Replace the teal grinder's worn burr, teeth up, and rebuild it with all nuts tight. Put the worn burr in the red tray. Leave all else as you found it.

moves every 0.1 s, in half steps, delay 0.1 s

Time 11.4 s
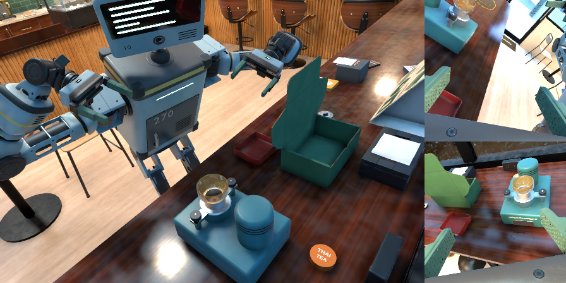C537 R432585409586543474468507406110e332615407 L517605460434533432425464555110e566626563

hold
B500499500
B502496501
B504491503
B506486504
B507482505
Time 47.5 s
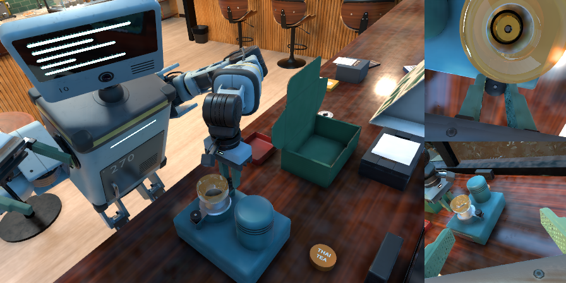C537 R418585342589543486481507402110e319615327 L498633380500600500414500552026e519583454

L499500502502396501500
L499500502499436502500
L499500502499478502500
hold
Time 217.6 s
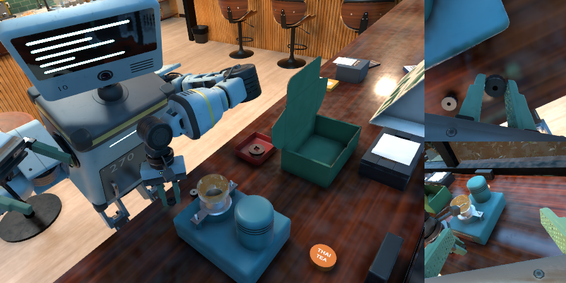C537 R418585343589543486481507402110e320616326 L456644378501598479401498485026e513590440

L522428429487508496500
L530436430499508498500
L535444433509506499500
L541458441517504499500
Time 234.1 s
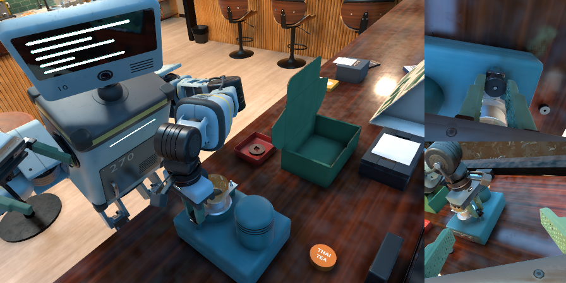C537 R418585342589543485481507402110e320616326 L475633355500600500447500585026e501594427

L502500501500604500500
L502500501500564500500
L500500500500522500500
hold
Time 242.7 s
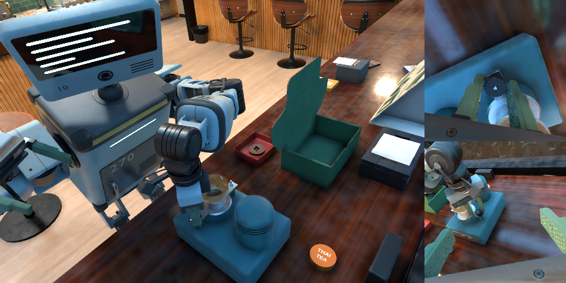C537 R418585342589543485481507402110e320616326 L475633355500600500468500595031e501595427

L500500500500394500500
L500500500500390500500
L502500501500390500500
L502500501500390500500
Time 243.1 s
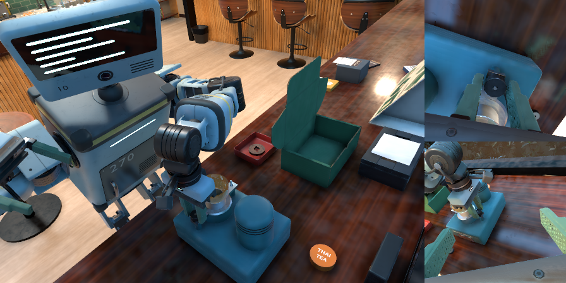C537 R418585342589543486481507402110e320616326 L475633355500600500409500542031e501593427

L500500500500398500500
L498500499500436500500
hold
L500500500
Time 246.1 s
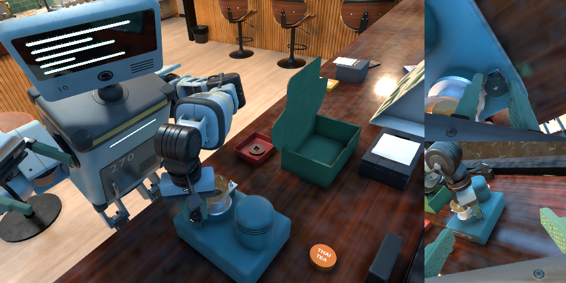C537 R418585342589543486481507402110e320616326 L476633356501600500400500494031e501591428

hold
hold
L500500500500536500489
L500500500500574500500
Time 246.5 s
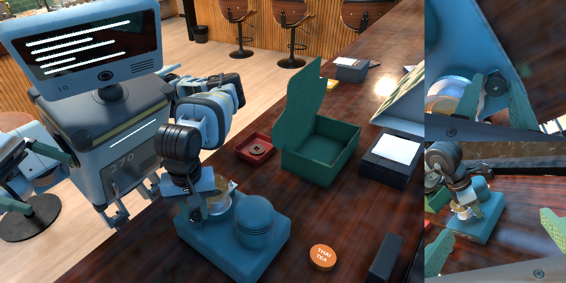C537 R418585342589543486481507402110e320616326 L475633355500600500400500504027e501592427

L500500500500596500500
L500500500500606500500
L500500500500610500493
L500500500500610500504
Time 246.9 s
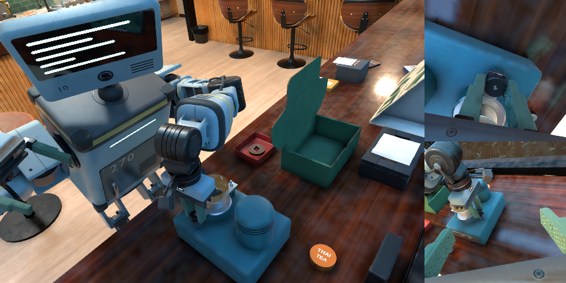C537 R418585342589543486481507402110e320616326 L475633355500600500431500573026e501594427

L500500500500610500500
L500500500500602500500
L500500500500564500500
L500500500500524500500
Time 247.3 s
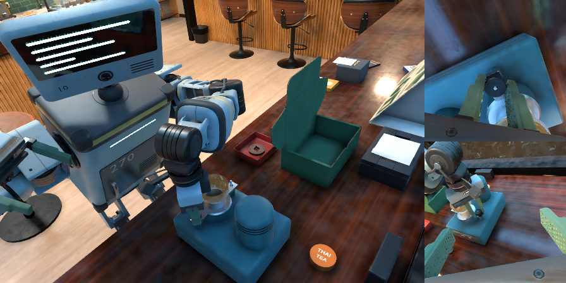C537 R418585342589543485481507402110e320616326 L475633355500600500493500600026e501596426

hold
hold
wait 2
L500500500500464500510
L500500500500426500505
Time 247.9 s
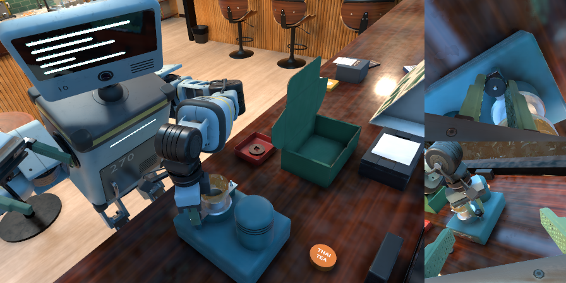C537 R418585342589543485481507402110e320616326 L475633355500600500491500600026e501595426

L502500501500404500500
L502500501500394500500
L500500500500390500500
L498500499500390500500e499484504
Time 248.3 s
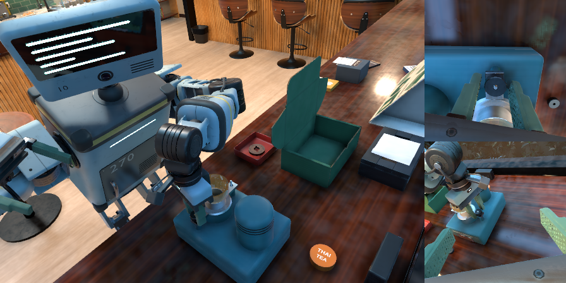C537 R418585342589543486481507402110e320616326 L476633355500600500427500568031e501594427

L500500500500390500500
L500498500500398500500
L500502500500436500500
hold
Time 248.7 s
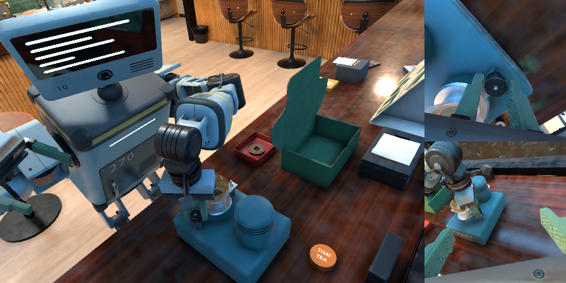C537 R418585342589543486481507402110e321616326 L475633355500600500400500498031e501591427

hold
L500500500500500500500
hold
L500500500500506500489
L500500500500536500500
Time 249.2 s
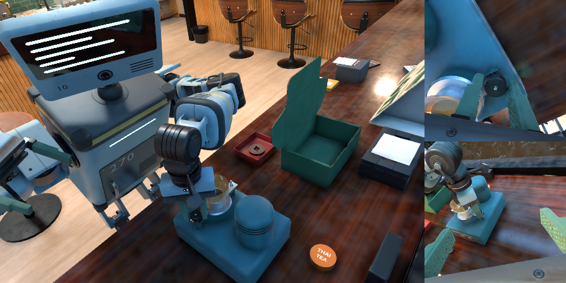C537 R418585342589543486481507402110e321616326 L475633355500600500400500495031e501591427

L500500500500570500500
L500500500500592500500
L500500500500604500493
L502500501500610500504
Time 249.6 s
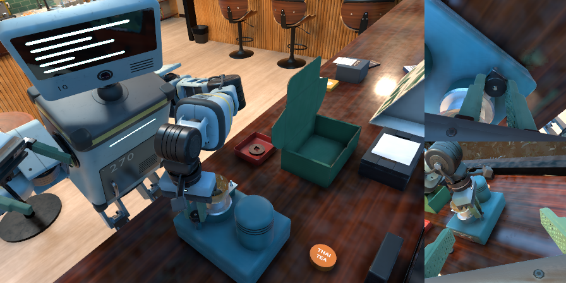C537 R418585342589543485481507402110e321616326 L475633355500600500412500548026e501593427

L502500501500610500500
L502500501500610500500
L502500501498604499500
L502500501498564499500
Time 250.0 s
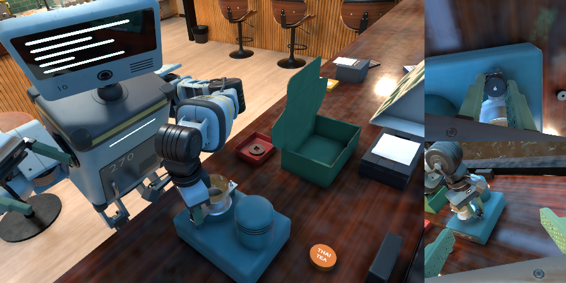C537 R417585342589543485481507402110e321616326 L475633355500600500475500597026e501595427

L502500501500522500500
hold
hold
L502500501500500500510
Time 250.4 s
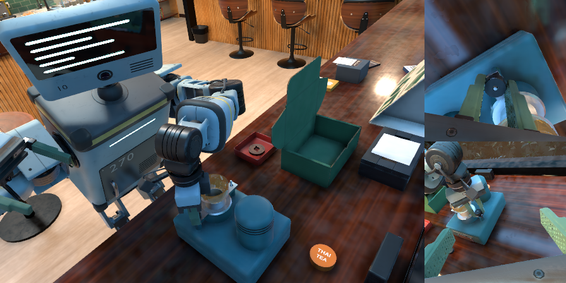C537 R417585342589543485481507402110e321616326 L475633355499600500494500600026e501596426

L502500501500500500505
L500500500
hold
L498500499500494500500
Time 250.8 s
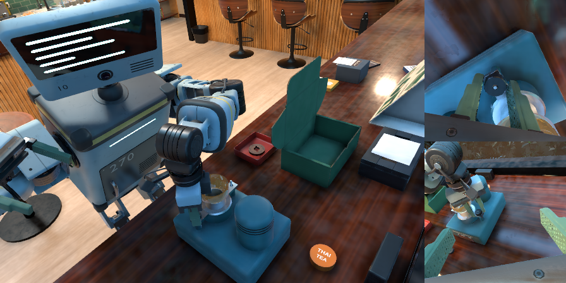C537 R418585342589543486481507402110e321616326 L476633355499600500495500600031e501595426

L500500500500464500500
L500500500500430500500
L500500500500406500500
L500500500500396500500
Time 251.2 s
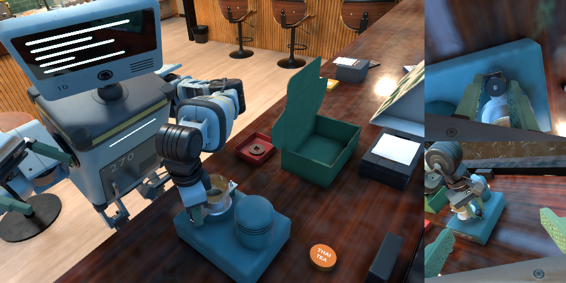C537 R418585342589543486481507402110e321616326 L475634355500600500451500587031e501595427

L500498500500392500500
L500500500500390500500
L500500500500388500500
L500500500500396500500e496482505
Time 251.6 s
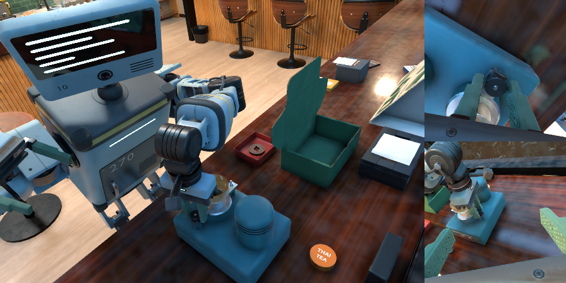C537 R418585342589543485481507402110e321616326 L475634355500600500403500523031e501593427

L500498500500436500500
L500500500500478500500
hold
hold
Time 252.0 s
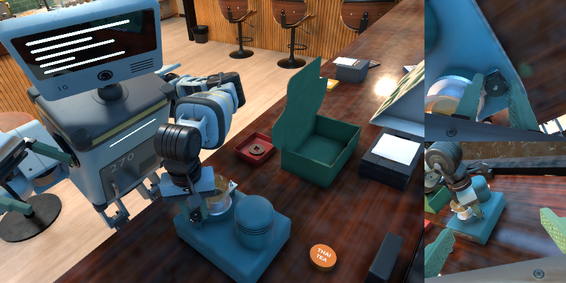C537 R418585343589543486481507402110e321616326 L476633355500600500400500494031e500591428

L498500499500500500489
hold
hold
hold
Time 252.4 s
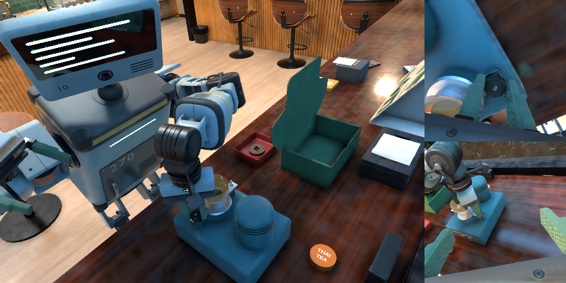C537 R418585342589543485481507402110e321616326 L475634355500600500400500494026e500591427

L500500500500506500493
L500500500500536500504
L500500500500570500500
L500500500500594500500
